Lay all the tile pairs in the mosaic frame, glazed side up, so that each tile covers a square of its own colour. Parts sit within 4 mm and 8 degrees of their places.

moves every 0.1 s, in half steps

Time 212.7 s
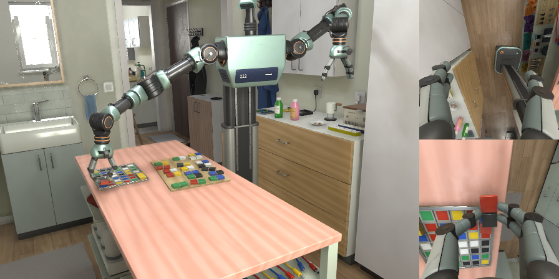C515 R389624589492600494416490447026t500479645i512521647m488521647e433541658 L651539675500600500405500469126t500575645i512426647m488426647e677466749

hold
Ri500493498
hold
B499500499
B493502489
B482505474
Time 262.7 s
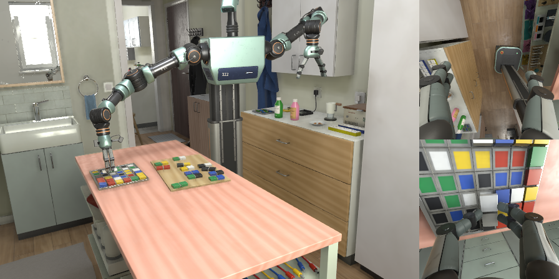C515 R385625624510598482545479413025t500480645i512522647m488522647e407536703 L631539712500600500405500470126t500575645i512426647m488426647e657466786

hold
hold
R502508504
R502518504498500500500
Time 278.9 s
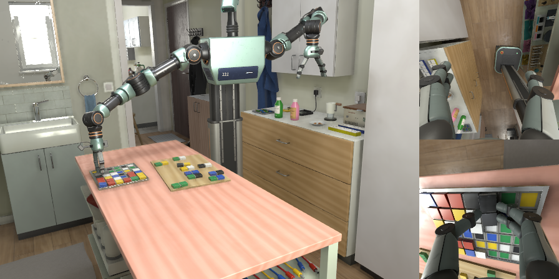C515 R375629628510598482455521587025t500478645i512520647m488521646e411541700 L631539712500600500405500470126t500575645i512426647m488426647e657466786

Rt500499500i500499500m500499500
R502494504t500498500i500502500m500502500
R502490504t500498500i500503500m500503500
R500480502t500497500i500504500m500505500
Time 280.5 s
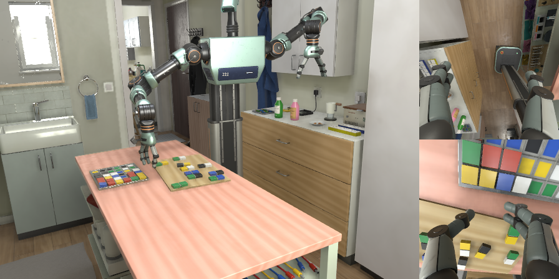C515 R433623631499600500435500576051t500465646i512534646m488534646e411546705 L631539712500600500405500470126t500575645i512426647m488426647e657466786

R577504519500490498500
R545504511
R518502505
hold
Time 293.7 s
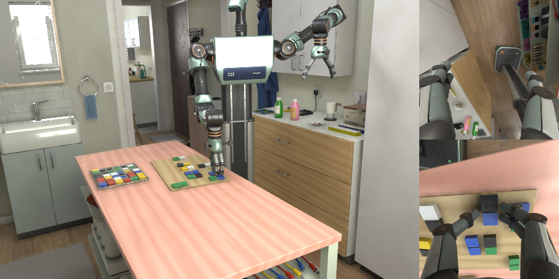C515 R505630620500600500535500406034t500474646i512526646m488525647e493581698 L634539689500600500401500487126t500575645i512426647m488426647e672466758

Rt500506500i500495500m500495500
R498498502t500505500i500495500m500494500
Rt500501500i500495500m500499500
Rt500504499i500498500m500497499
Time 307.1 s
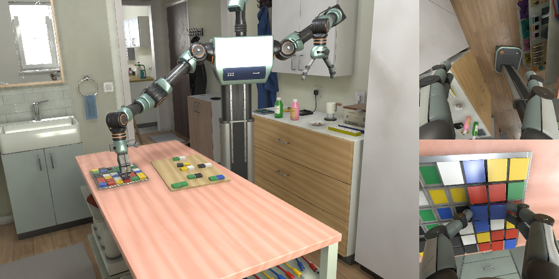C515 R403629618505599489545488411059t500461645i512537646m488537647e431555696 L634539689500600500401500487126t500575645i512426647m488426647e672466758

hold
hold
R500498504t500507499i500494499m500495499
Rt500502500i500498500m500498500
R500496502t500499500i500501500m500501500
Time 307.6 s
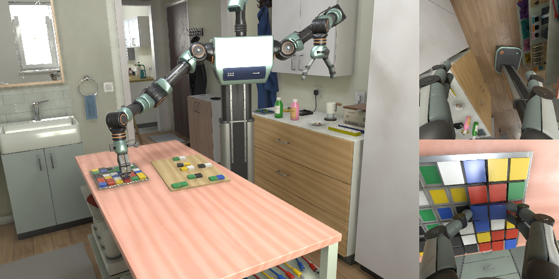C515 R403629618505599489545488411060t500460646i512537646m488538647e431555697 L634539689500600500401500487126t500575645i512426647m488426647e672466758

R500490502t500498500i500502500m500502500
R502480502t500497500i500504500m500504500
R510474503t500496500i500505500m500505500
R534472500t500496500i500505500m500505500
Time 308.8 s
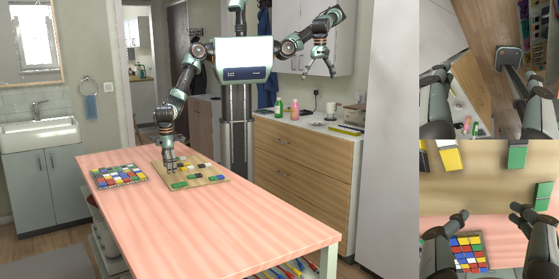C515 R457622613500600499539499408072t500455646i512544646m488544647e453571694 L634539689500600500401500487126t500575645i512426647m488426647e672466758

R639512491
R621514492500504500500
R589512494500504500500
R552510497
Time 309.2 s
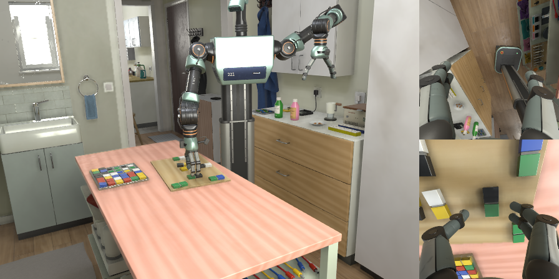C515 R480625612500600500536500407072t500455646i512544646m488544647e473576691 L634539689500600500401500487126t500575645i512426647m488426647e672466758

R520506499
hold
hold
hold
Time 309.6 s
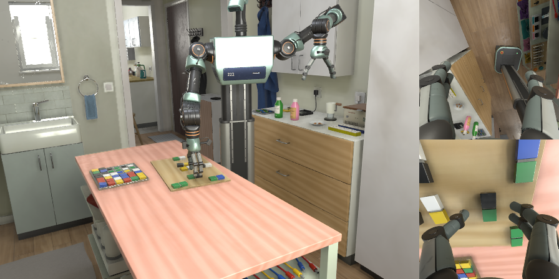C515 R481626611500600500536500407072t500455646i512544646m488544647e475576691 L634539689500600500401500487126t500575645i512426647m488426647e672466758

hold
hold
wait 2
R496498502
hold
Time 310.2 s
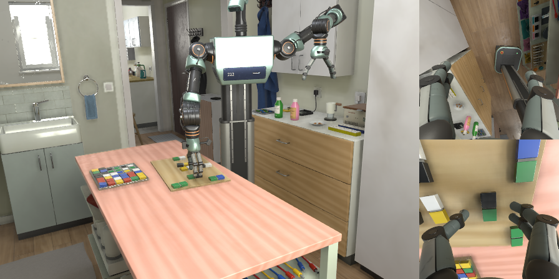C515 R481626612500600500536500407072t500455646i512544646m488544647e475576691 L634539689500600500401500487126t500575645i512426647m488426647e672466758

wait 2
R500500502t500505500i500495500m500495500
R500502502
Rt500505500i500495500m500495500
R500500502t500505500i500495500m500495500
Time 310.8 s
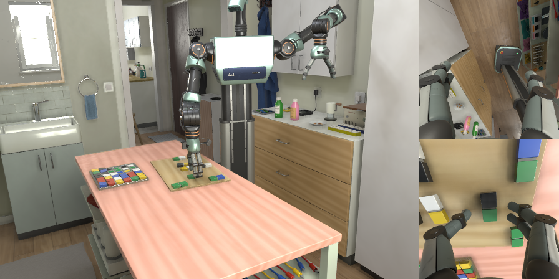C515 R481627612500600500536500407064t500459646i512540647m488540647e475576691 L634539689500600500401500487126t500575645i512426647m488426647e672466758

R500500502t500505500i500495500m500495500
R500502502t500505500i500495500m500495500
R500508502t500505500i500495500m500495500
R498514502t500505500i500495500m500495500
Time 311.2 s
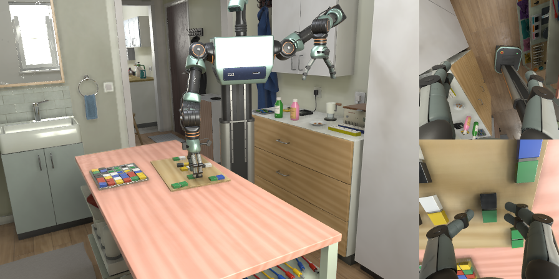C515 R481628612500600500536500407053t500465646i512535647m488534647e475576691 L634539689500600500401500487126t500575645i512426647m488426647e672466758

R498516502t500505500i500495500m500495500
R498510502t500505500i500495500m500495500
R500504502t500505500i500495500m500495500
Rt500505500i500495500m500495500
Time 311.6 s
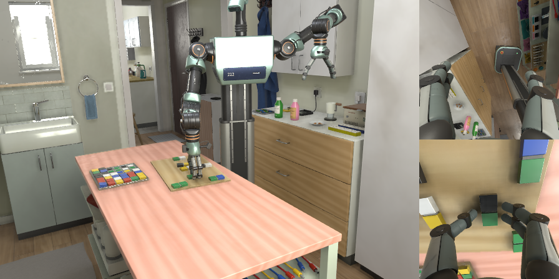C515 R481630612500600500536500407041t500471646i512529647m488529647e475577691 L634539689500600500401500487126t500575645i512426647m488426647e672466758

Rt500505500i500495500m500495500
Rt500505500i500495500m500495500
Rt500505500i500495500m500495500
Rt500505500i500495500m500495500
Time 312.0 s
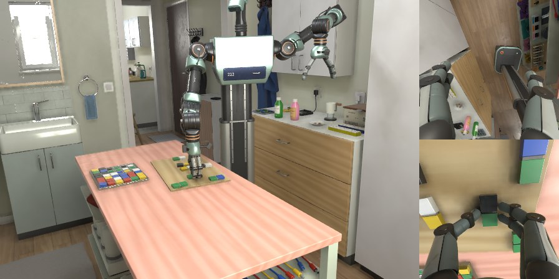C515 R481630612500600500536500407030t500477646i512523647m488523647e475577691 L634539689500600500401500487126t500575645i512426647m488426647e672466758

Rt500505500i500495500m500495500
Rt500501500i500499500m500499500
Rt500504498i500498499m500497499
R498496502t500508497i500495498m500495498
R498488502t500510497i500493498m500493498
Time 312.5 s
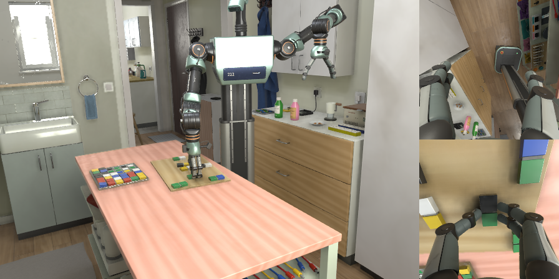C515 R481630612500600500536500407026t500478645i512522647m488522647e475577691 L634539689500600500401500487126t500575645i512426647m488426647e672466758

R498478502t500509497m500493498
R490472503500508500500
R478470507500518500500
R453474513500540500500
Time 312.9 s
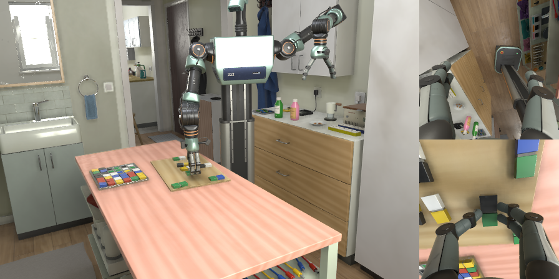C515 R479625612500600500530500405025t500479645i512521647m488521647e473576691 L634539689500600500401500487126t500575645i512426647m488426647e672466758

R433482520500558500500
R414490525500574500500
R410496524500578500500
R406498524500582500500
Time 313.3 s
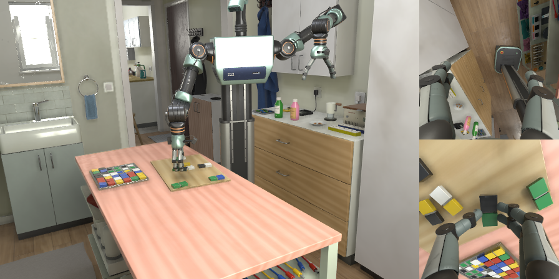C515 R463623616500600500482500402025t500479645i512521647m488521647e459574695 L634539689500600500401500487126t500575645i512426647m488426647e672466758

R408498524500582500500
R408498526500582500500
R408498524500580500500
R406498526500582502500
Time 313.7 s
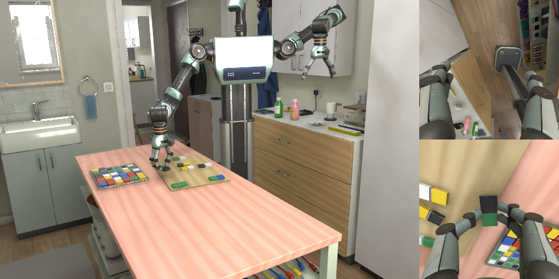C515 R444623621500600500430500428025t500479645i512521647m488521647e443569700 L634539689500600500401500487126t500575645i512426647m488426647e672466758

R408498526500582502500
R408498526500582502500
R408498524502582502500
R410496522502580504500
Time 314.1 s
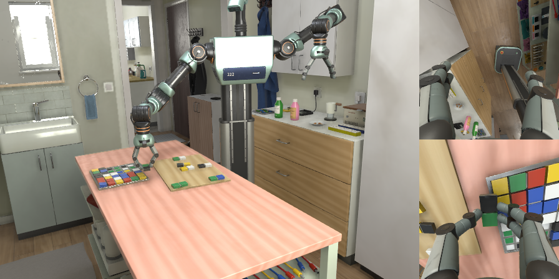C515 R424623626500600501402500479025t500479645i512521647m488521647e432561704 L634539689500600500401500487126t500575645i512426647m488426647e672466758

R412498524502580504500
R410498526500580506500
R408498526500582506500
R410498524500580506500
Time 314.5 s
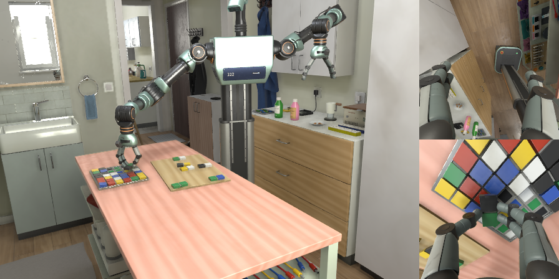C515 R405623631498600503407497537025t500479645i512521647m488521647e425554706 L634539689500600500401500487126t500575645i512426647m488426647e672466758

R414500523500578504500
R429500520500566504500
R445500517498552504500
R469500510498528504500
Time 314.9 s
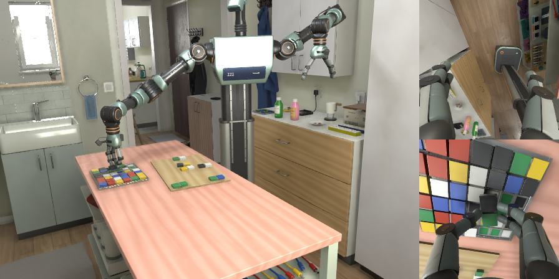C515 R390624634497600504435495576025t500479645i512521647m488521647e424550703 L634539689500600500401500487126t500575645i512426647m488426647e672466758

R486498505500512502500
hold
R502498502
hold
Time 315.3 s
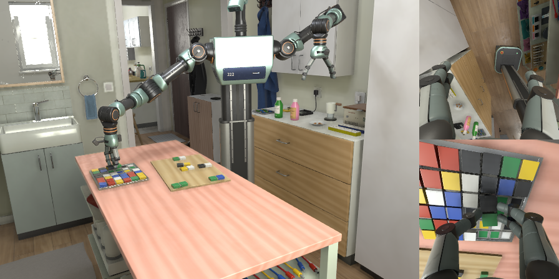C515 R388624635497600504439495579025t500479645i512521647m488521647e424550703 L634539689500600500401500487126t500575645i512426647m488426647e672466758

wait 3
R502496502
R504496502
hold
hold
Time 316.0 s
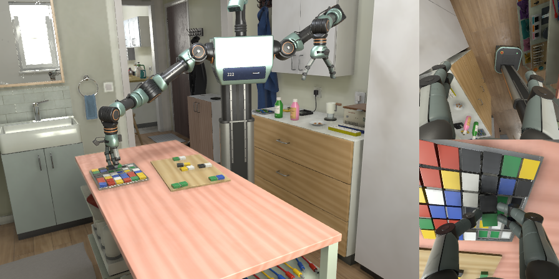C515 R388624635497600504439495579025t500479645i512521647m488521647e424550703 L634539689500600500401500487126t500575645i512426647m488426647e672466758

hold
B503502495
B512509481
B523517462
B531523449
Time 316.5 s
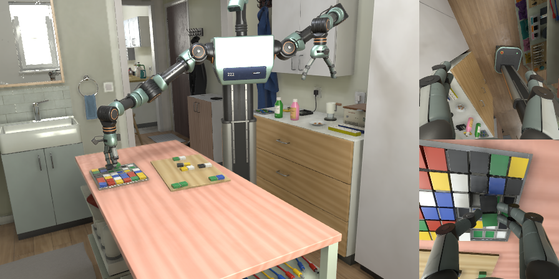C515 R385624640497600504444495582025t500479645i512521647m488521647e425550705 L633538682501600500400501492126t500575645i512426647m488426647e675466747

B532524448
B526520459
B515512476
hold
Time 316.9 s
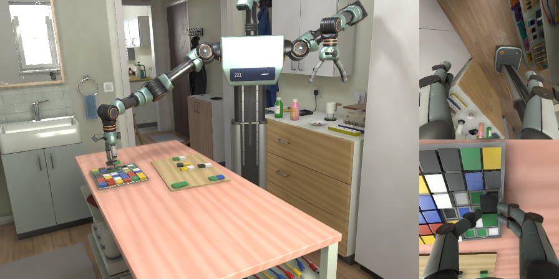C515 R384624647497600505454494589025t500479645i512521647m488521647e429550710 L635540658500600501400500504126t500575645i512426647m488426647e683466721

hold
hold
hold
hold
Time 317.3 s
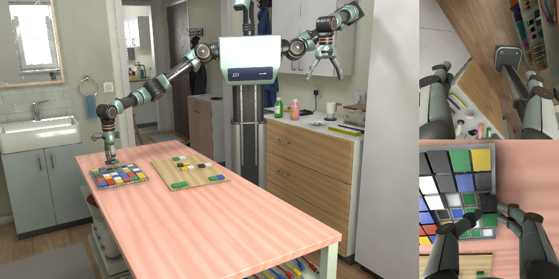C515 R381624651498600504454495589025t500479645i512521647m488521647e429550711 L632538662500600500400500504126t500575645i512426647m488426647e683466721

hold
hold
hold
hold
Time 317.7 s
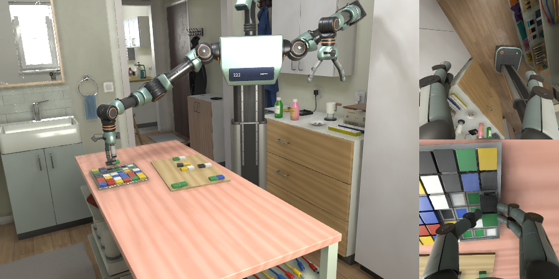C515 R383624649498600505454494589025t500479645i512521647m488521647e429550710 L634539660500600500400500504126t500575645i512426647m488426647e683466721

hold
R502504502
R502510498
R502516500
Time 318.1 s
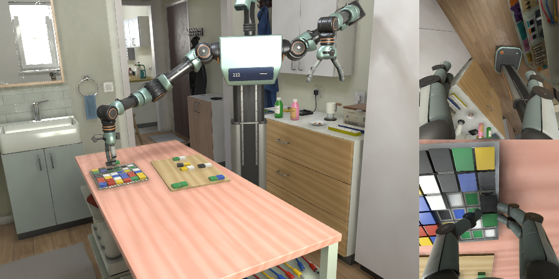C515 R382625649498600505454495589025t500479645i512521647m488521647e429551710 L633539660500600500400500504126t500575645i512426647m488426647e683466721

R502520502
R502518504
R500512502
hold
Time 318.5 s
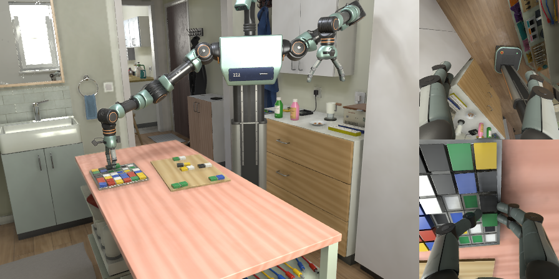C515 R382629649498600505454495589025t500479645i512521647m488521647e431552708 L633539660500600500400500504126t500575645i512426647m488426647e683466721

R502500502
hold
R502498502
Rt500506498i500495498m500494498
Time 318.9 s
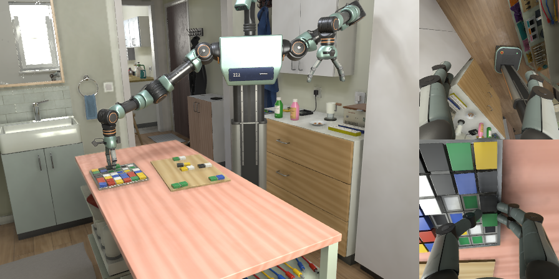C515 R382630649498600505454495589025t500479645i512521647m488521647e431552708 L633539660500600500400500504126t500575645i512426647m488426647e683466721

Rt500502499i500498499m500498499
R502500502t500499500i500501500m500501500
R502496502t500498500i500502500m500503500
R502490502t500497500i500504500m500504500
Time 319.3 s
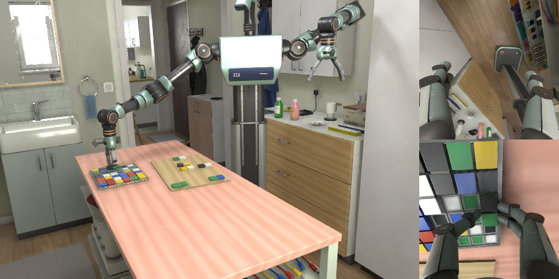C515 R382629649498600505454495589029t500477646i512523646m488523647e431552708 L633539660500600500400500504126t500575645i512426647m488426647e683466721

R502480502t500496500i500505500m500505500
R506474502500496500500t500491500i500508500m500507500
R522470501500482498500m500506500
R544474501500466498500
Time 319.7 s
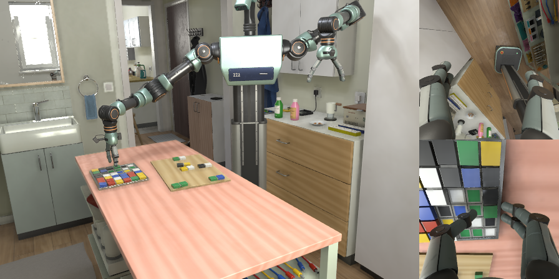C515 R385625649498600505447495584044t500469646i512530646m488530647e429551711 L633539660500600500400500504126t500575645i512426647m488426647e683466721

R572482499500444496500
R592488500500428496500
R602494498500422496500
R602496498498420494500
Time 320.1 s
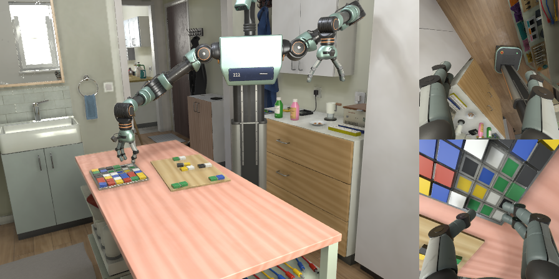C515 R404623648497600504412496547047t500468646i512531646m488531647e427551721 L633539660500600500400500504126t500575645i512426647m488426647e683466721

R604498499498420494500
R602498498498420494500
R602498498498420496500
R602498498498420496500
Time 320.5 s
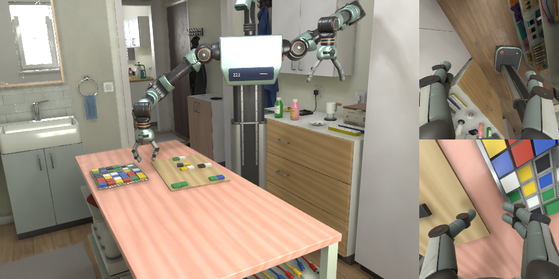C515 R426623648499600501401499490047t500468646i512531646m488531647e430554726 L633539660500600500400500504126t500575645i512426647m488426647e683466721

R604500499498418496500
R602498496498420498500
R604498497500418498500
R602498496500420498500
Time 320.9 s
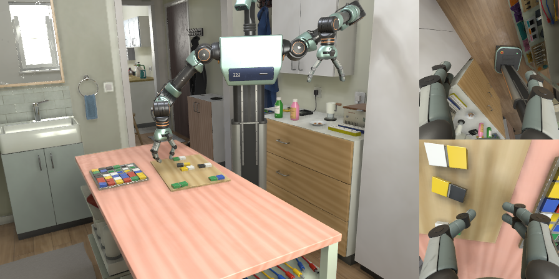C515 R448623647500600500423500436047t500468646i512531646m488531647e439565727 L634539660500600500400500504126t500575645i512426647m488426647e683466721

R602500498500420498500
R604500499500420500500
R602500498500420500500
R602502498500418500500
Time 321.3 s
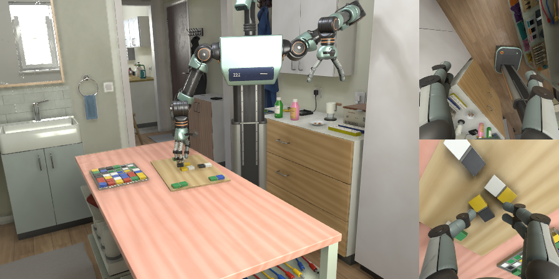C515 R469623646500600500470500405047t500468646i512531646m488531647e460580725 L634539660500600500400500504126t500575645i512426647m488426647e683465721

R600506498502420500500
R600510498502420500500
R584510499500432498500
R564510500500448498500
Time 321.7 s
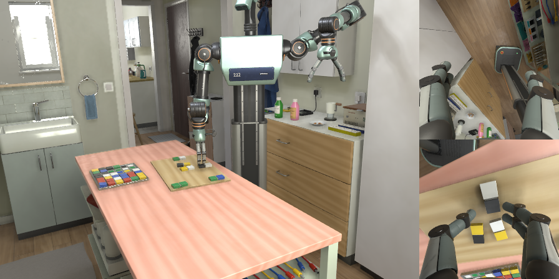C515 R488625646500600500522500402047t500468646i512531646m488531647e487587723 L634539660500600500400500504126t500575645i512426647m488426647e683465721

R536508500500470500500
R514506501500486500500
hold
hold
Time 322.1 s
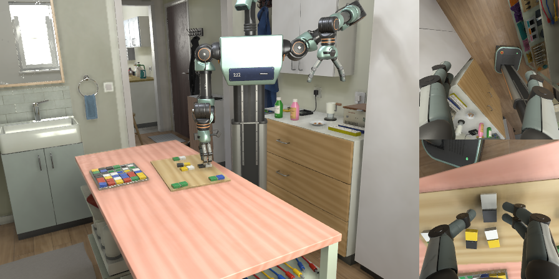C515 R492626646500600500532500405047t500468646i512531646m488531647e494588723 L634539660500600500400500504126t500575645i512426647m488426647e683466721

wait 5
R498500500
hold
hold
R498498502
hold
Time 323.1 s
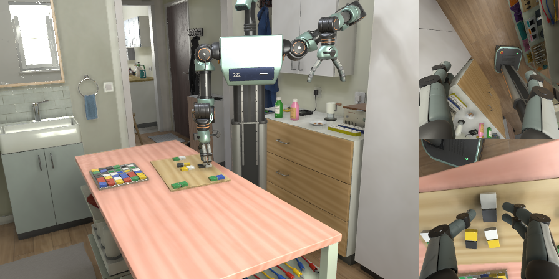C515 R492626645500600500531500405047t500468646i512531646m488531647e494588722 L634539660500600500400500504126t500575645i512426647m488426647e683466721

R498504502t500505500i500495500m500495500
R496514504
R496518504t500505500m500495500
R498514502t500505500i500495500m500495500
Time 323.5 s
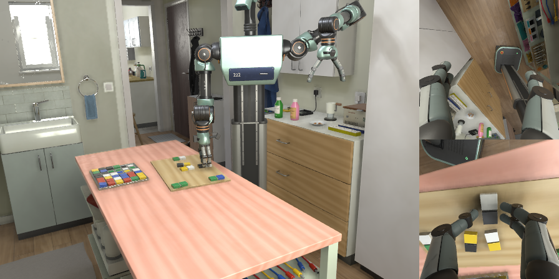C515 R491629646500600500531500405037t500473646i512527646m488526647e493588723 L634539660500600500400500504126t500575645i512426647m488426647e683466721

R500508502t500505500i500495500m500495500
R500504502t500505500m500495500
Rt500505500i500495500m500495500
Rt500505500i500495500m500495500
Rt500500499m500500499
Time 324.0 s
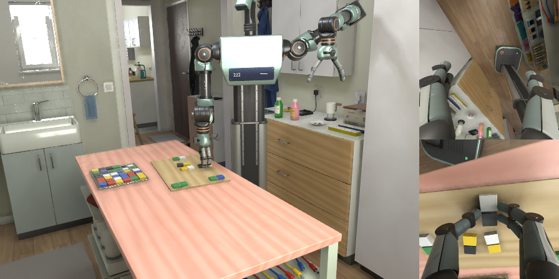C515 R491630645500600500531500405027t500478646i512522647m488522647e493588723 L634539660500600500400500504126t500575645i512426647m488426647e683466721

Rt500503499i500499499m500497499
R498496502t500507497i500497498m500495498
R498492502t500511497i500495498m500493498
R498484502t500510497
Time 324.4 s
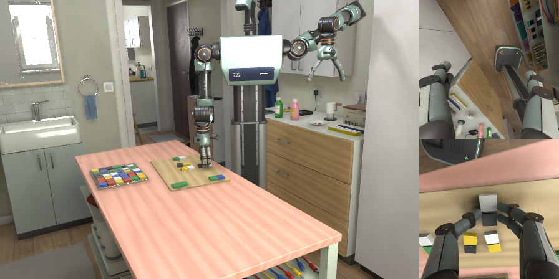C515 R491630646500600500531500405026t500478645i512521646m488521646e493588723 L634539660500600500400500504126t500575645i512426647m488426647e683466721

R496476502
R476472504t500508497
R445474509500498500500i500494498
R411480512500496500500
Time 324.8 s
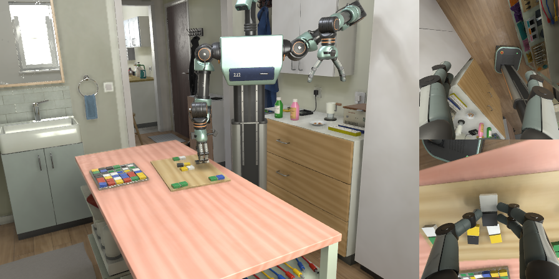C515 R486625646500600500532500405025t500479645i512521646m488521646e486587723 L634539660500600500400500504126t500575645i512426647m488426647e683466721

R385488517500494500500
R373494518500492500500
R363496519500492500500
R361496517500494500500
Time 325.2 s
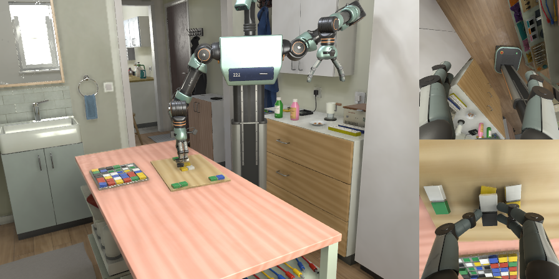C515 R461623649500600500537500407025t500479645i512521646m488521646e452575728 L633539660500600500400500504126t500575645i512426647m488426647e683466721

R357496519500494500500
R359498519502494500500
R359498519504492502500
R357498519504492502500
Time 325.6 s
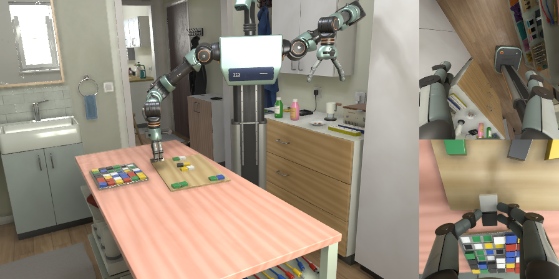C515 R431623653499600502541502409025t500479645i512521646m488521646e429553730 L633539660500600500400500504126t500575645i512426647m488426647e683466721

R357500519504494502500
R363504519504494502500
R387504515502494502500
R421504511
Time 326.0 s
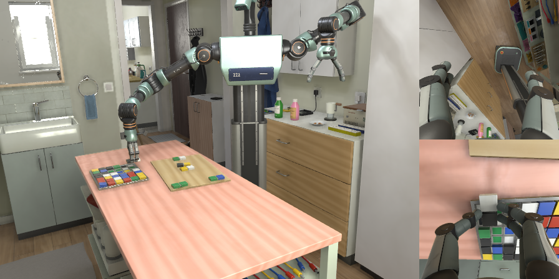C515 R403624656499600504545505411025t500479645i512521646m488521646e424544728 L633539660500600500400500504126t500575645i512426647m488426647e683466721

R459502507500498502500
R486500505
R498498502
hold
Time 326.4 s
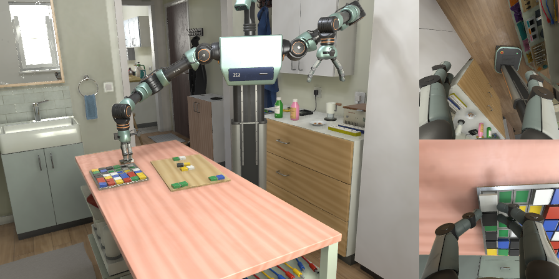C515 R397625657498600504546505411025t500479645i512521646m488521646e424544726 L633539660500600500400500504126t500575645i512426647m488426647e683466721

R502498502
hold
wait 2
R504496502
hold
